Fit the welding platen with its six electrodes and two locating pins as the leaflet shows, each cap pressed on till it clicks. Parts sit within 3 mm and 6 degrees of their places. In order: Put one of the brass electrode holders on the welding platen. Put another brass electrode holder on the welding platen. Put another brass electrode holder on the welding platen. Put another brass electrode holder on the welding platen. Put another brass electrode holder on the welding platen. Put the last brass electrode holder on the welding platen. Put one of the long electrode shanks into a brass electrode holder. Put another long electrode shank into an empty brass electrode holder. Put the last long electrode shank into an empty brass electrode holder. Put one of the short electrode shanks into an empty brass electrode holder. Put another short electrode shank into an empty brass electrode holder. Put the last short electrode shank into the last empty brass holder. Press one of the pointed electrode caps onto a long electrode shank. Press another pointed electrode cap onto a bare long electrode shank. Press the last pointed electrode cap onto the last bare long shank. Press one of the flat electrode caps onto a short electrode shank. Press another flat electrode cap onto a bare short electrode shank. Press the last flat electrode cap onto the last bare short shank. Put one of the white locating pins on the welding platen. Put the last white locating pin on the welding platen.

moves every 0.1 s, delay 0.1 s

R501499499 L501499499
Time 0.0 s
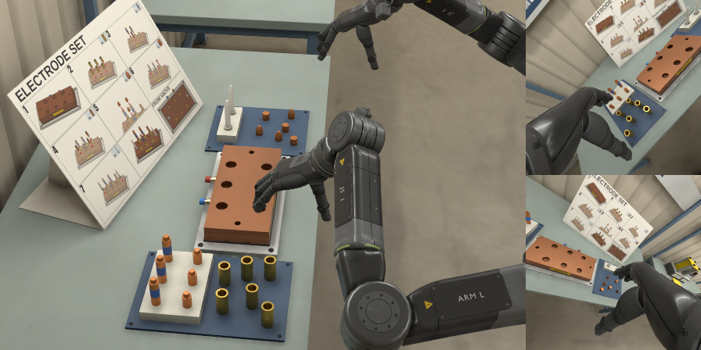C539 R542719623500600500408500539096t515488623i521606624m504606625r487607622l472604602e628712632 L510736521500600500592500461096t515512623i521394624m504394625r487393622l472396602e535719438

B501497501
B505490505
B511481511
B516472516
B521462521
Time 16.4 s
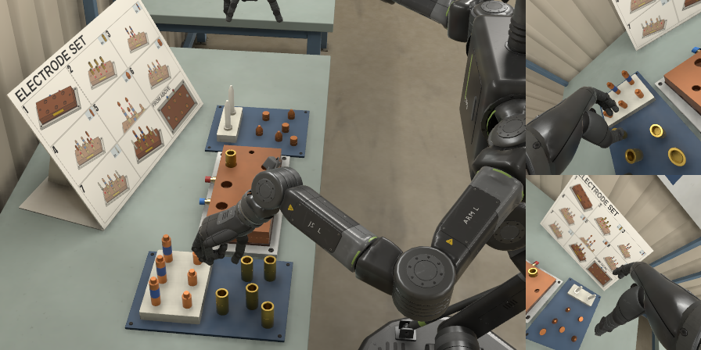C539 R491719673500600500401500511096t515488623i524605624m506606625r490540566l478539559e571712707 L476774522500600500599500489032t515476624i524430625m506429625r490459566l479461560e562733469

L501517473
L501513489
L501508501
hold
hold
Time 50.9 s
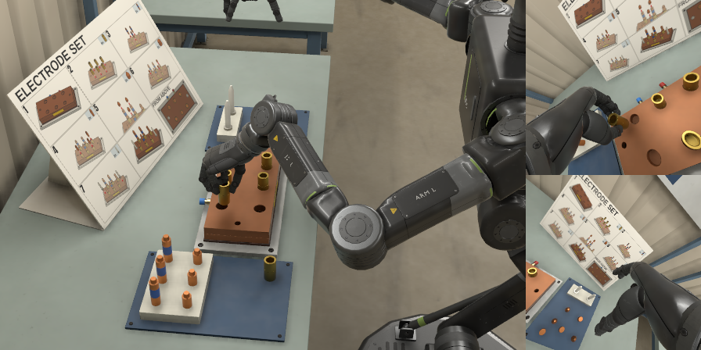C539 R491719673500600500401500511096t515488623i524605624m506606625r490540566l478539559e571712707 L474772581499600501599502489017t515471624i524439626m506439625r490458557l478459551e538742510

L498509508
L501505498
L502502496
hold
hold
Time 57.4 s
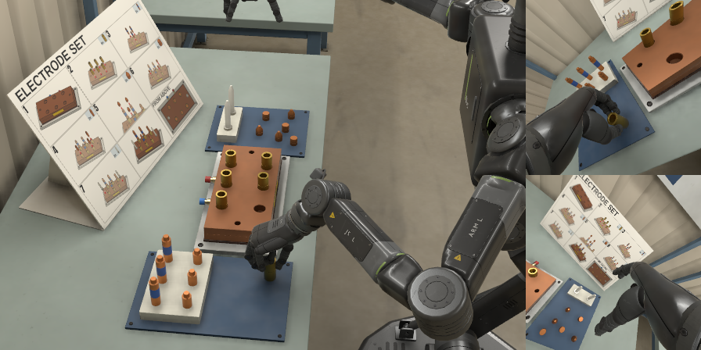C539 R491719673500600500401500511096t515488623i524605624m506606625r490540566l478539559e571712707 L500789539500600500599500489017t515470625i524437625m506438626r490459563l479460557e568744469

L501489500m500507497l500500498
L500481506r500500497l500500498
L499474515501500501500
L498471528t501486496r500499497l500499498
L496472539t501485495i499507498m500508497l500499498
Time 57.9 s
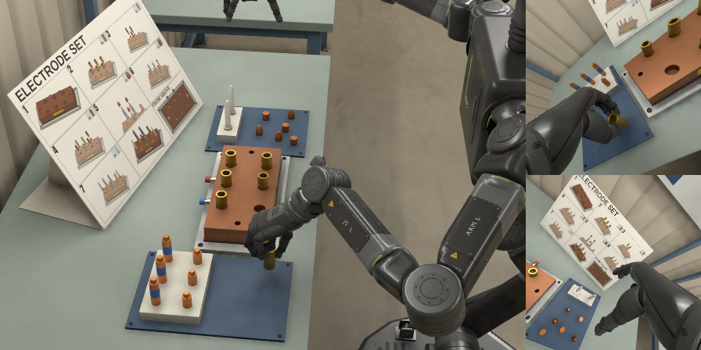C539 R491719673500600500401500511096t515488623i524605624m506606625r490540566l478539559e571712707 L499780544499600501599501489017t515470625i524437625m506438626r490459559l479460554e563743473

L495476546t501483494m500509496r500499498l500499498e466505535
L495479550501500501500t501482494i498508498r500499498l500499498e466503541
L496484550e469503543
L496489550r500499499e473504544
L496496546e478504542
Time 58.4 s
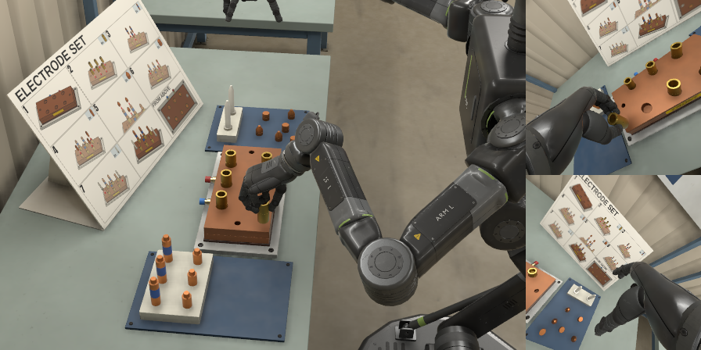C539 R491719673500600500401500511096t515488623i524605624m506606625r490540566l478539559e571712707 L496771569499600502599501489017t515469624i523437625m506438626r490458556l478458551e546745493

L496502540e484504537
L498507527
L500508509
L501506498
L502503495
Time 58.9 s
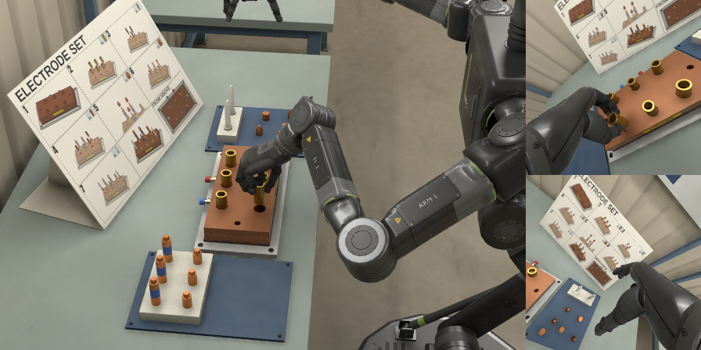C539 R491720673500600500401500511096t515488623i524605624m506606625r490540566l478539559e572712707 L494774581499600502599501489017t515469624i523437625m506438626r490458556l478458551e542747504

hold
hold
hold
L500499499
L500502499
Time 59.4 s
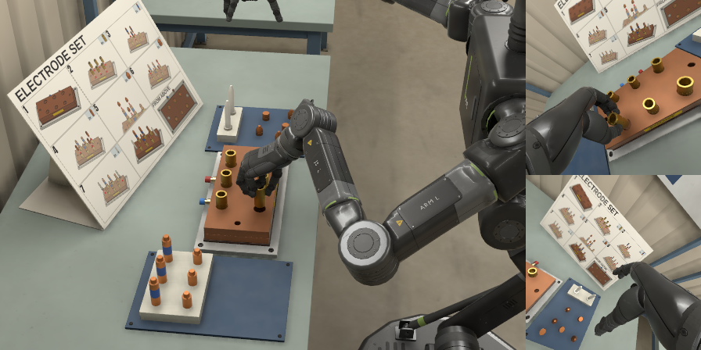C539 R491719673500600500401500511096t515488623i524605624m506606625r490540566l478539559e572712707 L494775580499600502599502489017t515469624i523437625m506438626r490458556l478458551e543748503

L501504498
L502504499
L501503499
L501503499
L501504499
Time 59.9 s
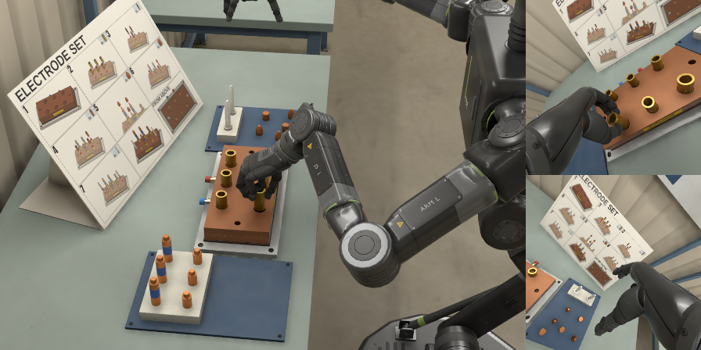C539 R491719673500600500401500511096t515488623i524605624m506606625r490540566l478539559e572712707 L494778580499600502599502489017t515469624i523437625m506438626r490458556l478458551e544749503

L501504499
L501504499
L501503499
L501503499
L501503499
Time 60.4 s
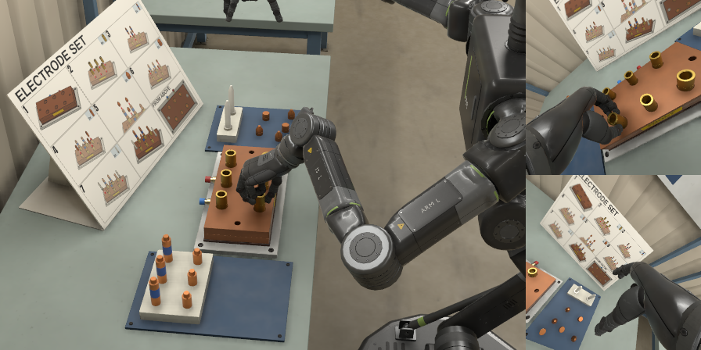C539 R491719673500600500401500511096t515488623i524605624m506606625r490540566l478539559e572712707 L494780580499600502599502489017t515469624i523437625m506438626r490458556l478458551e544750503

L501504499t500491497i499505498m500505498
Lt500499500i500501500m500501500
L501501500t500501500i500499500m500499500
L501499500t500501500i500498500m500498500
Lt500501500i500498500m500498500
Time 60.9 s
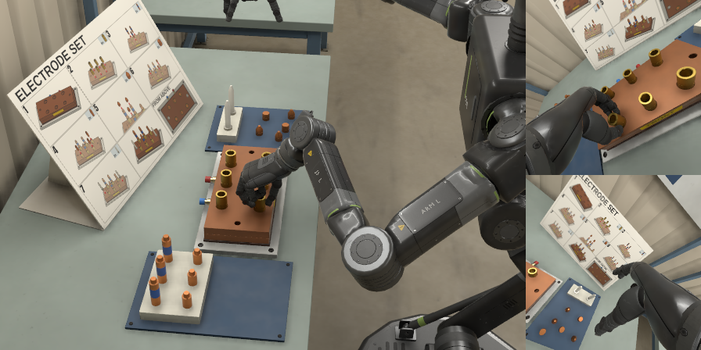C539 R491719673500600500401500511096t515488623i524605624m506606625r490540566l478539559e572712707 L494782580499600502599502489020t515471625i523436626m506436626r490458556l478458551e545751503

Lt500502500i500497500m500497500
Lt500506500i500494500m500493500r500502502l500501501
Lt500505500i500495500m500494499r500502506l501502505
Li500497500l500501504
Lm500499500l500501503
L501493499r500500502l501502503
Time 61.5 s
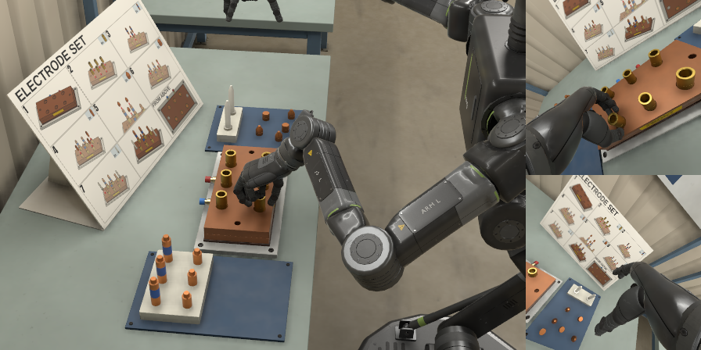C539 R491719673500600500401500511096t515488623i524605624m506606625r490540566l478539559e572712707 L494782580499600502599502489032t515477625i524430626m506429625r490460561l478460555e545751503

L501486499t500497500i500502500m500502500r500500505l501501504
L500474498r500500504
L498466497t500491498i500504499m500504498r500500501l500499501
L487462490t500498500i500501500m500501500r500500501l500500501e490479497
L475463482t500501500i500501500m500501500e491476493
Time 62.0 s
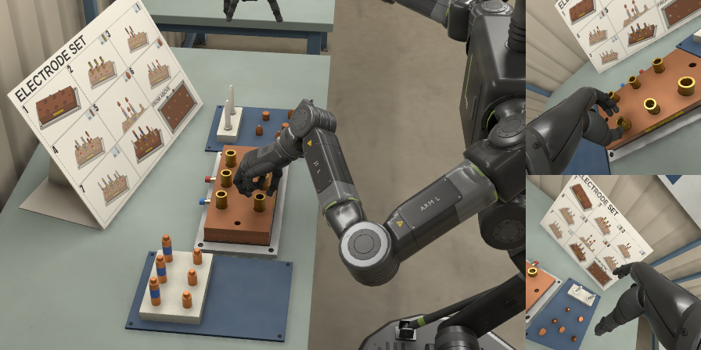C539 R491719673500600500401500511096t515488623i524605624m506606625r490540566l478539559e572712707 L494771580498600502599502489024t515471624i523433625m506432624r490460565l479461559e541745503

L464469473
L459478470499500499500
L455488467
L454493467
L455499467500500500500
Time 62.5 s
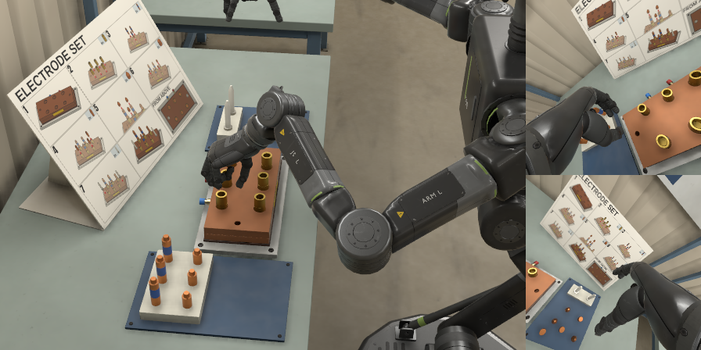C539 R491719673500600500401500511096t515488623i524605624m506606625r490540566l478539559e571712707 L474760566500600501599500489026t515474624i523433625m506432625r490460566l479461560e539736499

L455503467499500500500
L457510468
L460514471
L466518475
L473520481
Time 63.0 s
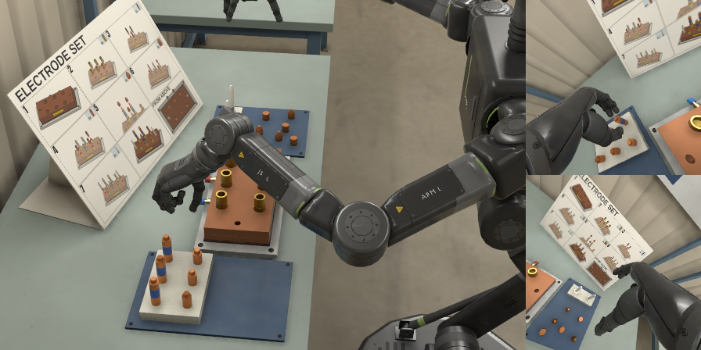C539 R491719673500600500401500511096t515488623i524605624m506606625r490540566l478539559e572712707 L451764550501600500599499489026t515474624i523433625m506432625r490460566l479461560e537734502

L486518489
L497514498
L503507501
L503502501
hold
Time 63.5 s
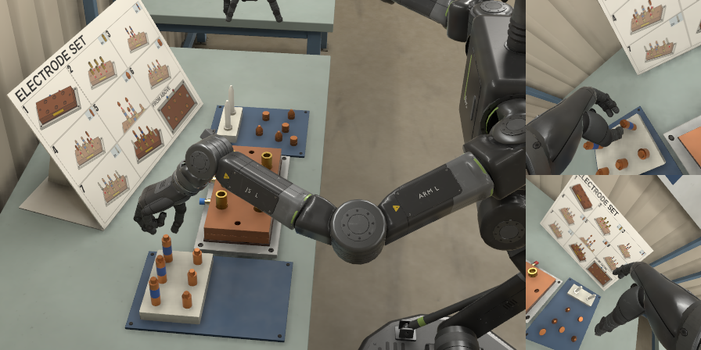C539 R491719673500600500401500511096t515488623i524605624m506606625r490540566l478539559e572712707 L446771547500600500599500489026t515474624i523433625m506432625r490460566l479461560e537736503

hold
hold
L502506499
L502514499
L502519499e502506499
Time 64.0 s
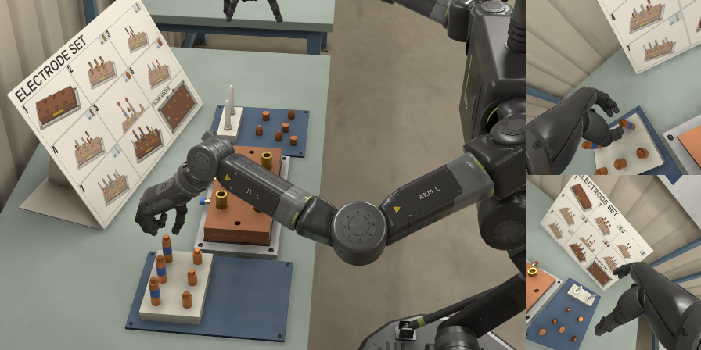C539 R491719673500600500401500511096t515488623i524605624m506606625r490540566l478539559e572712707 L447774547500600500599500489026t515474624i523433625m506432625r490460566l479461560e538737503

L501518499
L500516499
L501514500t500498500i500502500m500502500
L501511500t500495500i500505500m500504500
L501507499m500504500
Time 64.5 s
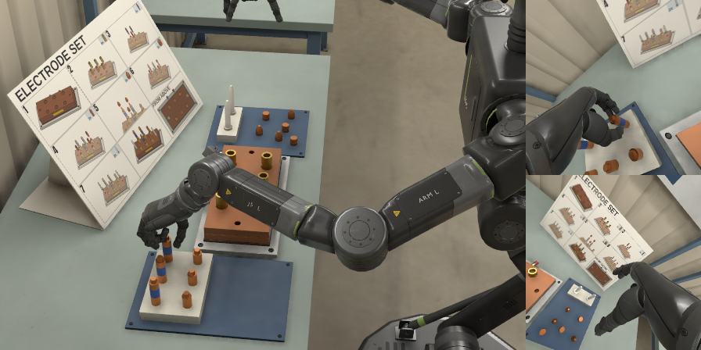C539 R491719673500600500401500511096t515488623i524605624m506606625r490540566l478539559e571713707 L447782547500600500599500489023t515472624i524435625m506434625r490460566l479461560e539740503

L501503499t500496500i500505500m500504500
Lt500496500i500505500m500504500
Lt500496500i500505500m500504500
Lt500501500i500501500m500504500
Lm500505500
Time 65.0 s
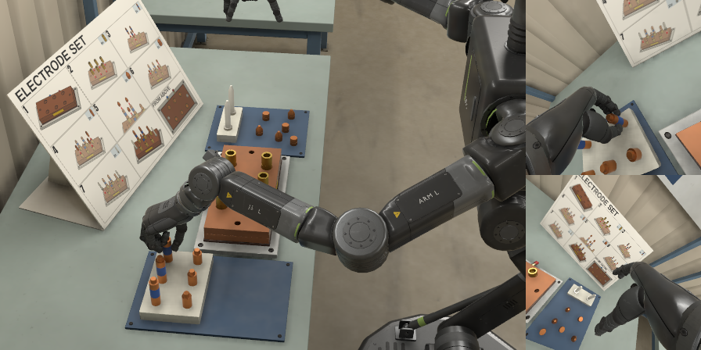C539 R491719673500600500401500511096t515488623i524605624m506606625r490540566l478539559e571713707 L447783547500600500599500489014t515469625i524440626m506440625r490460566l479461560e539740504

Lt500498499i500502499m500499500
Lt501490498i499505499m500501499r500500499l500500499
Lt501485496i499507498m500503498r500500497l501500497
Lt501489497i499506498
L501495500t501489497i499507498m500505498r500500497
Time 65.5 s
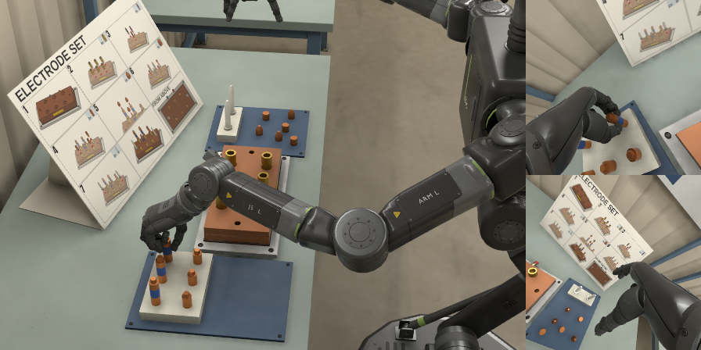C539 R491719673500600500401500511096t515488623i524605624m506606625r490540566l478539559e571713707 L447783546500600500599500489011t515467624i524440626m506440625r490460564l479461557e539740504

L501489500t501488497i499508498r500500497l501500497
L501478500t501487496i498508497m499506497
L501468500t502486495i498509497r500500497
L504460506t502484495i498510497m499507497r500500497l500500498
L510457517t502483494m500507497
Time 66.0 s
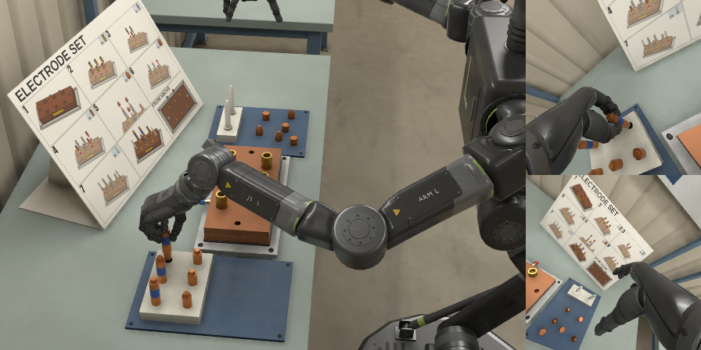C539 R491719673500600500401500511096t515488623i524605624m506606625r490540566l478539559e571713707 L447772547500600500599500489011t515466624i524440626m506441625r491460560l480461554e538736503

L516460528501500501500i498510496r499499497l500499498
L520466536e494489509
L523473539e494491512
L524478542r500499499l500499499e493493517
L525484543501500500500e493497519
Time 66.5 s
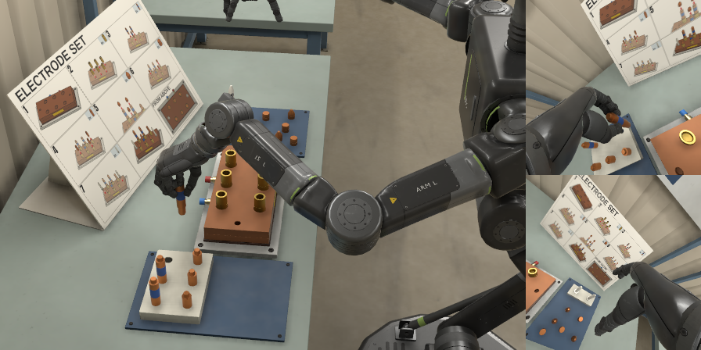C539 R491719673500600500401500511096t515488623i524605624m506606625r490540566l478539559e572712707 L457757565499600501599501489010t515466624i524440626m506441624r490459557l479460552e535732508

L525487544e494498521
L526490545t502484495r500499499l500499499
L526494546
L525499544
L524503543501501500500
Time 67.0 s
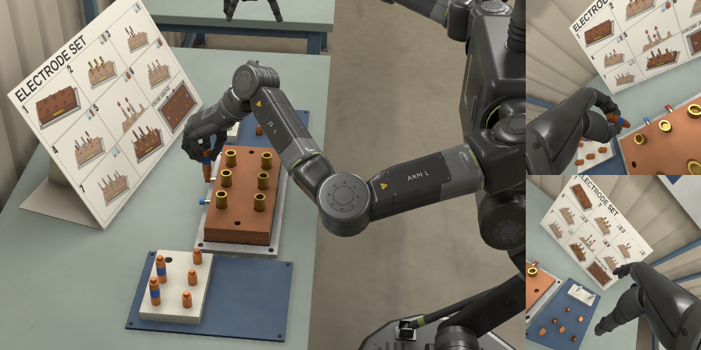C539 R491719673500600500401500511096t515488623i524605624m506606625r490540566l478539559e572712707 L469754589499600502599501489010t515466624i524441626m506441624r490458556l478458551e532732520

L522509537
L519514530
L512514519
L505511506
L500507498
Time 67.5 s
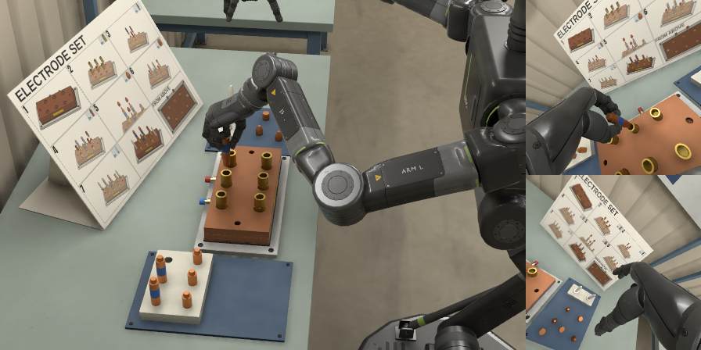C539 R491719673500600500401500511096t515488623i524605624m506606625r490540566l478539559e571712707 L476760602499600502599501488010t515466624i524441626m506441624r490458556l478458551e532736528

hold
hold
hold
hold
L502499498500500501500
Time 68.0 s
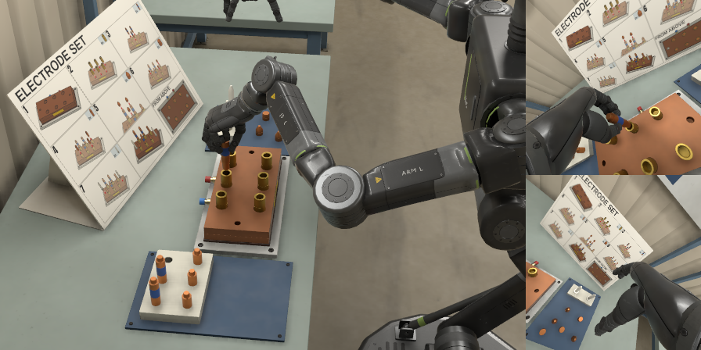C539 R491719673500600500401500511096t515488623i524605624m506606625r490540566l478539559e571712707 L476761602499600502599501488010t515466624i524441626m506441624r490458556l478458551e533736528

L502501498e499498499
L501504497499500501500
L501504498
L501504498
L501503499
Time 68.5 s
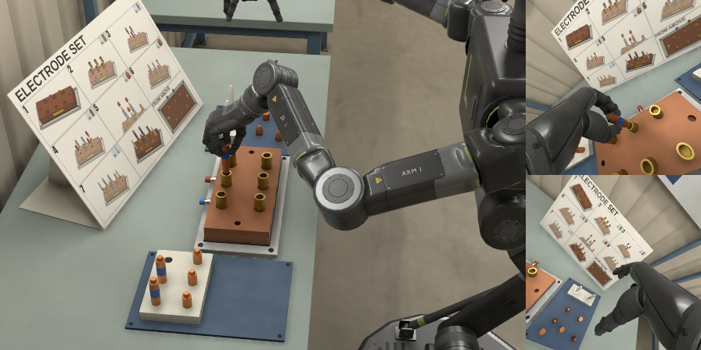C539 R491719673500600500401500511096t515488623i524605624m506606625r490540566l478539559e571712707 L476764601498600501599502488010t515466624i524441626m506441624r490458556l478458551e533737527

L501503499
L501504499t503484494i498511496r499499500
L501504499
L501504499
L501504499
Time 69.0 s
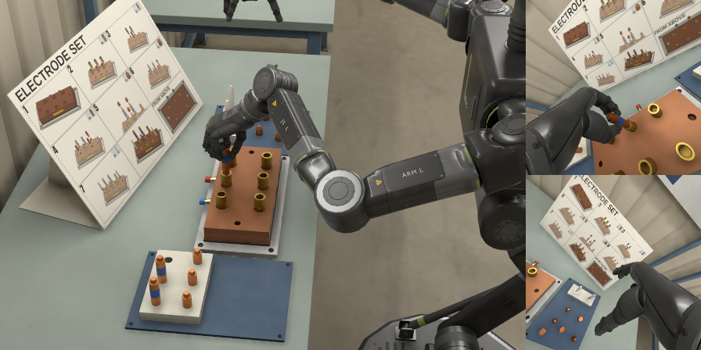C539 R491719673500600500401500511096t515488623i524605624m506606625r490540566l478539559e571712707 L476767601498600501599502488010t515466624i525441626m506441624r490457556l478458551e533738527

L501504499
L501503499t501491498i498506498m500503499
L501502499t500499500i500501500m500501500
Lt500501500i500499500m500499500
Lt500501500i500498500m500498500
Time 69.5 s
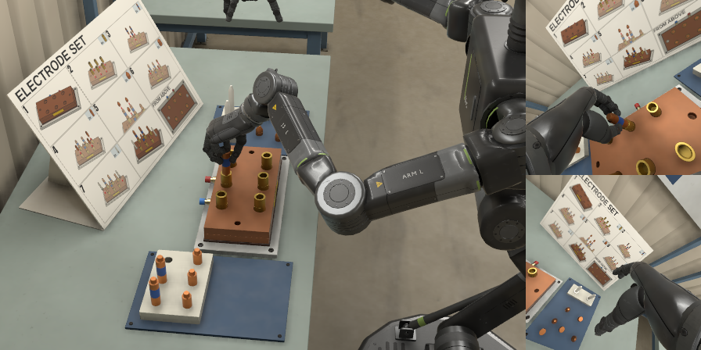C539 R491719673500600500401500511096t515488623i524605624m506606625r490540566l478539559e571712707 L476769601498600501599502488013t515468624i525440626m506441625r490457556l478458551e534740527

Lt500501500i500498500m500498500
Lt500502500i500497500m500497500
Lt500505500i500494500m500494500r500502502l500501501
Lr500501504l500502505
Li499497500l500501504
Lr500501506l501501506
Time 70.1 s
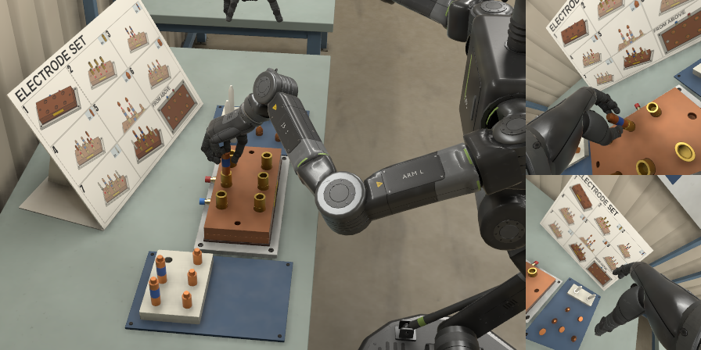C539 R491719673500600500401500511096t515488623i524605624m506606625r490540566l478539559e571712707 L476769601498600501599502488025t515473624i525433626m506434625r490459559l478460553e534739527

L501493498
L501485498r500501505l501501504
L501474499r500500502
L501466498r500500502
L495465486
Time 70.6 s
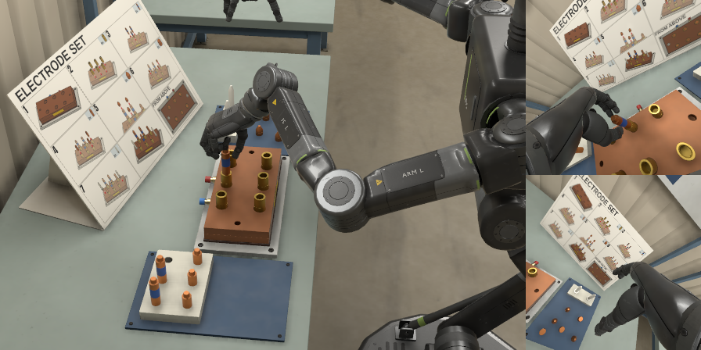C539 R491719673500600500401500511096t515488623i524605624m506606625r490540566l478539559e571712707 L476762601498600501599503488026t515474624i524433626m506433625r490460565l479461559e532735528

L488469471
L482479457e499487473
L480489452500499499500e502491469
L479498450
L479501450
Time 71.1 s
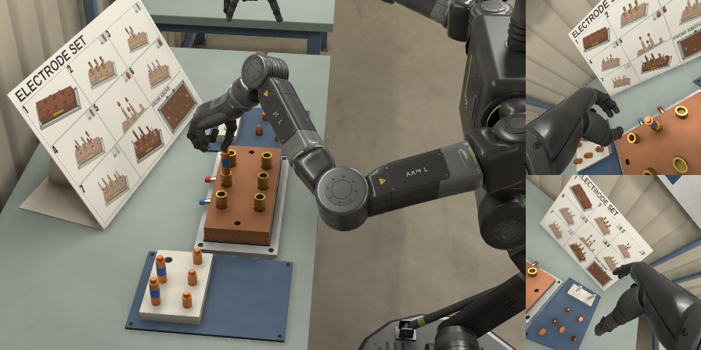C539 R491719673500600500401500511096t515488623i524605624m506606625r490540566l478539559e571712707 L468751584498600501599502489026t515474624i524433626m506433625r490460566l479461559e532730515

L479504450
L479507451499500500500
L479510451499500499500
L480511452
L480513452
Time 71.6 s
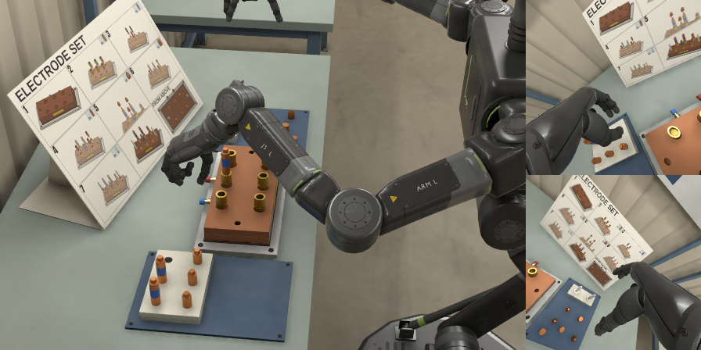C539 R491719673500600500401500511096t515488623i524605624m506606625r490540566l478539559e572712707 L457755559500600500599500489026t515474624i524433626m506433625r490460566l479461559e536731503

L480515452500500500500
L481519454e506501486
L483520459
L486521465
L489521472
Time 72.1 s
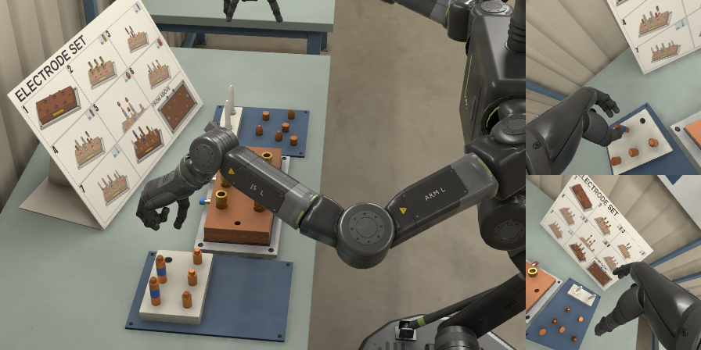C539 R491719673500600500401500511096t515488623i524605624m506606625r490540566l478539559e572712707 L447764536500600500599500489026t515474624i524433626m506433625r490460566l479461559e539733496

L494517485
L499511498
L502504503
hold
L502499500
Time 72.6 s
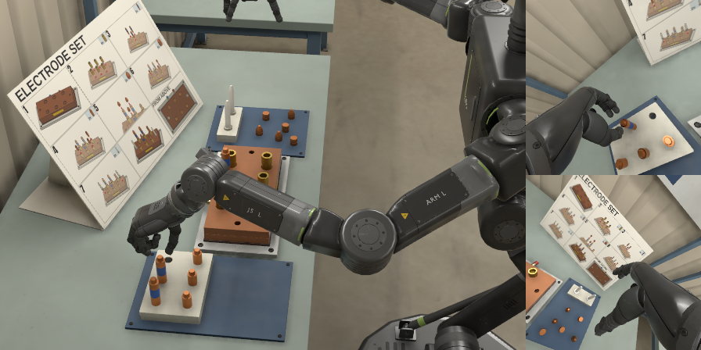C539 R491719673500600500401500511096t515488623i524605624m506606625r490540566l478539559e572712707 L445771532500600500599500489026t515474624i524433626m506433625r490460566l479461559e540735496

hold
hold
L501506500
L501513500
L501518500
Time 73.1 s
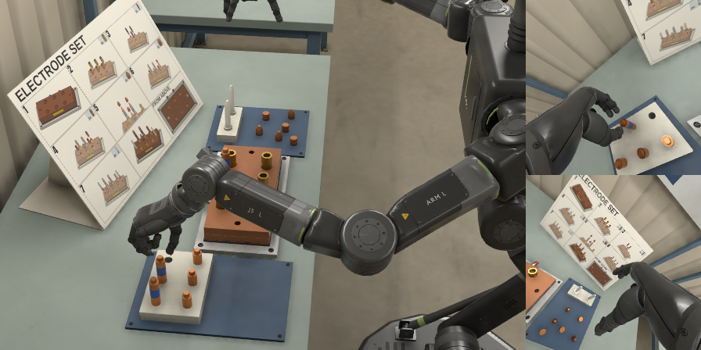C539 R491719673500600500401500511096t515488623i524605624m506606625r490540566l478539559e572712707 L445773532500600500599500489026t515474624i524433626m506433625r490460566l479461559e541736496

L501518500
L501517500
L502515500t500497500i500504499m500502500
L501510500t500495500i500506499m500504500
L501508499t500495500i500506500m500504500
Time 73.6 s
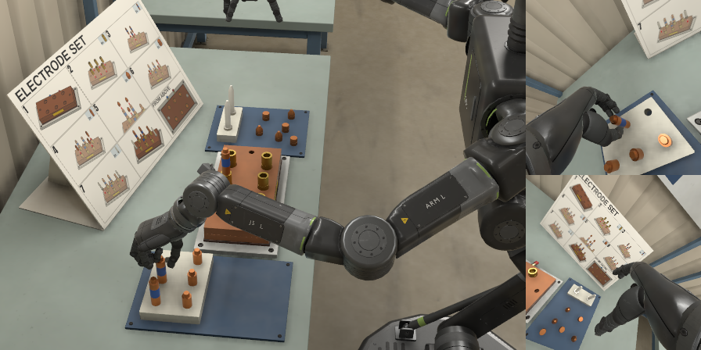C539 R491719673500600500401500511096t515488623i524605624m506606625r490540566l478539559e572712707 L445782532500600500599500489023t515472624i524435625m506434625r490460566l479461559e542740497

Lt500495500i500504500m500504500
L501500500t500496500i500504500m500504500
Lt500501500i500501500m500504500
Lt500501500m500504500
Lm500505500
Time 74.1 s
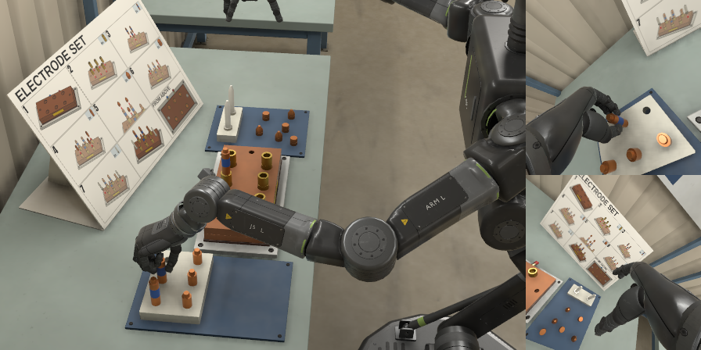C539 R491719673500600500401500511096t515488623i524605624m506606625r490540566l478539559e572712707 L445783532500600500599500489014t515469625i524439626m506440625r490460566l479461559e542740498

Lt501494498i499503499m500501499
Lt501488497i499506498m500503498r500500497l500499498
Lt501490498i499504499m500501499l501500497
Lt501490497i499505498m500503498r500500497l501500497
L501494500t501489497i499506498m500504498r500500497l501499498
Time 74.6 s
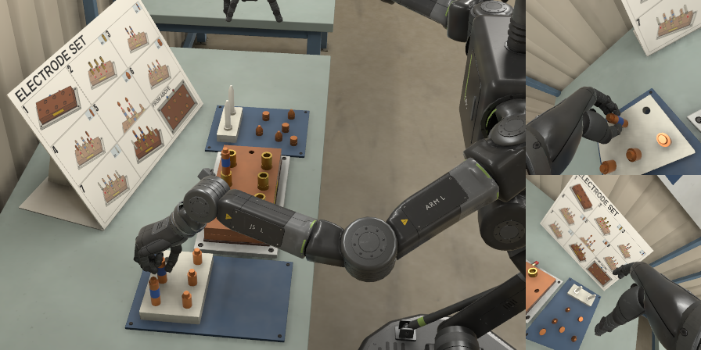C539 R491719673500600500401500511096t515488623i524605624m506606625r490540566l478539559e572712707 L445783532500600500599500489012t515467624i524440625m506441625r490460563l479461557e542740497

L501487500t501488497i499507498m500505498l501500498
L501476501r500500497l500500498
L503466502t501486495i498508497m500506497l500500498
L509459509t502485495i498509497m499507497r500499497l500500498e496484495
L518457521t502484495r500499497l500499498e497485495
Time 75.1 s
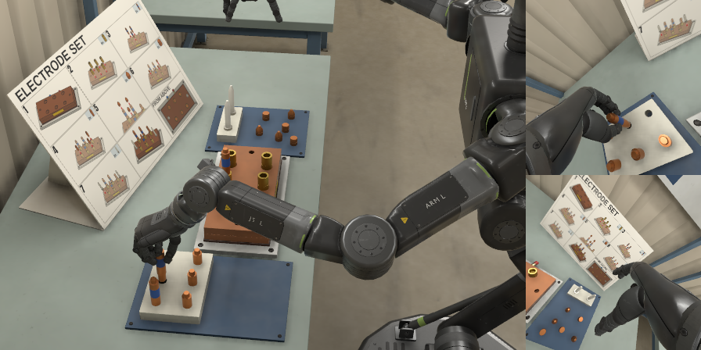C539 R491719673500600500401500511096t515488623i524605624m506606625r490540566l478539559e572712707 L446774533500600500599500489011t515467624i524440625m507441625r490460560l479460554e541736496

L527463532t502484495m499507497l500499498
L531470539r500499498
L534476543501500500500
L535481544i498511496r500499499l500499499
L536485545
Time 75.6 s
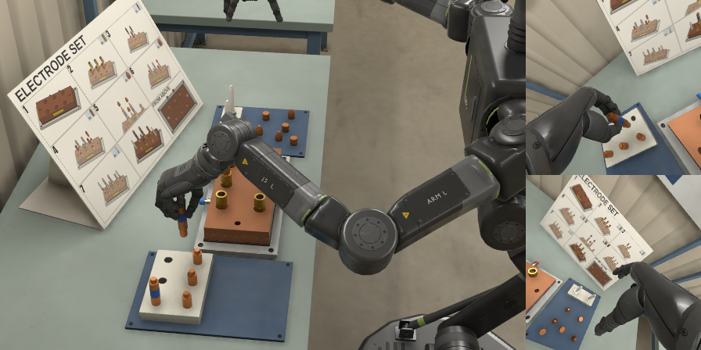C539 R491719673500600500401500511096t515488623i524605624m506606625r490540566l478539559e571713707 L459758550499600501599501489010t515466624i524439626m505443624r490459557l478459552e540734496

L536488545500501500500
L536490546t501485495r500499499e493500518
L537492546501500500500e492500521
L537494546e492502524
L537498546e492505528
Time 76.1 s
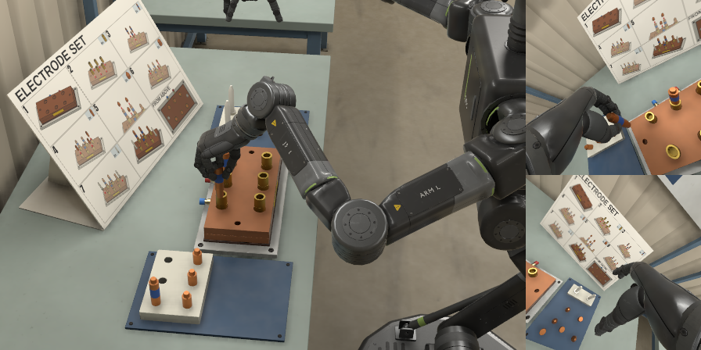C539 R491719673500600500401500511096t515488623i524605624m506606625r490540566l478539559e572712707 L477753574498600502599502489010t514466624i524440625m505443624r490457556l478458551e536735506

L535501544500500500500e493505530
L535505542e495506531
L531509537e497508529
L528512533e499509526
L519513521
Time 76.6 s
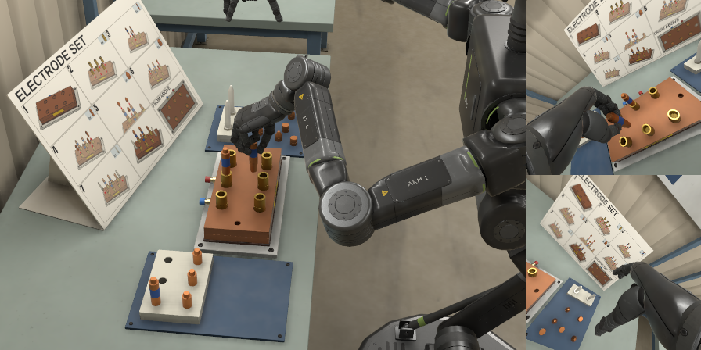C539 R491719673500600500401500511096t515488623i524605624m506606625r490540566l478539559e571712707 L494757596498600501599502489010t514466624i524440625m505443624r490457556l478458551e534738521

L508511507
L500508498
hold
hold
hold
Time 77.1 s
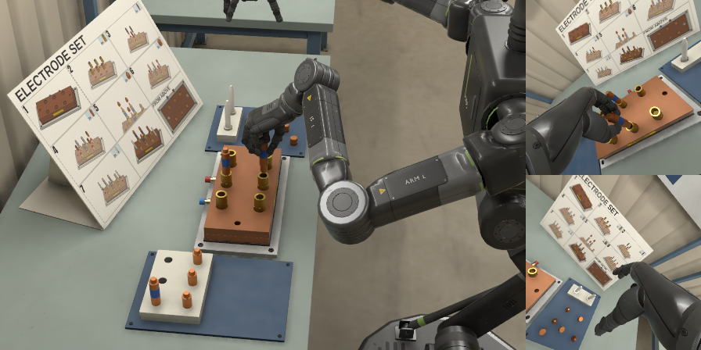C539 R491719673500600500401500511096t515488623i524605624m506606625r490540566l478539559e571712707 L496761599499600501599502489010t514466624i524440625m505443624r490457556l478458551e534740522

L501498499
Lm501505498
L501500497500500501500
L501502497500500502500
L501504497
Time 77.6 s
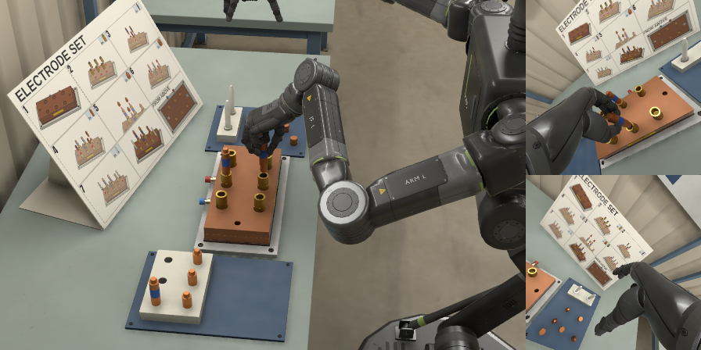C539 R491719673500600500401500511096t515488623i524605624m506606625r490540566l478539559e572712707 L496762599498600501599502489010t514466624i524440625m506442625r490457556l478458551e535741521

L502504498
L502504499
L501504499
L500504499
L501504499
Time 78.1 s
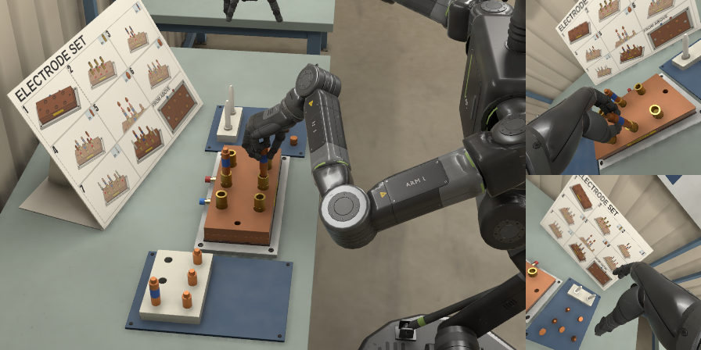C539 R491719673500600500401500511096t515488623i524605624m506606625r490540566l478539559e571712707 L496765598497600501599503489010t514466624i524440625m506442625r490457556l478458551e536742520

L501504499
L501504499
L501504499
L501504499t502487496i498510497m500504498
L501503499t501495499i499504499m500502499
